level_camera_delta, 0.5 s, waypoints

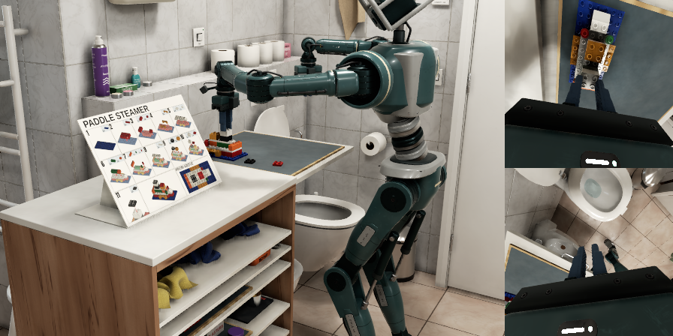R 239 472 2572, 1 100 0, 96 -1 27, 12. L -96 513 2126, 0 100 1, 54 -1 84, 25. Base. Camera 1506, 0 30 95, 100 0 0

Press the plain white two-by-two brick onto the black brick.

R499501500500500500500 L500510499499500499475 B500500500
